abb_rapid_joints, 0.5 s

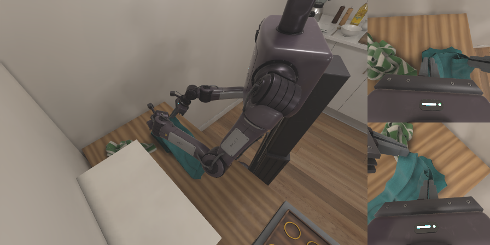R joints -8 -6 -21 100 11 -59 -16, 503 -30 944, 53 22 -82, 38 -92 0, 3. L joints 20 20 -27 83 -46 -42 36, 573 69 945, 43 -39 -81, -66 -75 0, 5. Torso joints 905. Base. Camera 193 654 1725, 22 -62 -75, -95 -30 -3
T_ROB_R: MoveAbsJ [-8.2,-6.1,-21.3,100.3,11.5,-58.6,-16.4], vmax, fine, tool0;
T_ROB_R: g_MoveTo 2.9;
T_ROB_L: MoveAbsJ [19.7,19.7,-27.5,83.2,-46.1,-42.4,35.5], vmax, fine, tool0;
T_ROB_L: g_MoveTo 4.7;
Set_torso [904.9];
Set_base [0.0,0.0,0.0];

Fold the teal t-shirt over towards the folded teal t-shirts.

T_ROB_R: MoveAbsJ [-5.5,1.2,-36.6,110.3,28.0,-68.1,-15.9], vmax, fine, tool0;
T_ROB_R: g_MoveTo 0.0;
T_ROB_L: MoveAbsJ [16.3,23.8,-19.1,97.2,-62.3,-45.9,48.5], vmax, fine, tool0;
T_ROB_L: g_MoveTo 6.6;
Set_base [0.0,0.1,0.0];
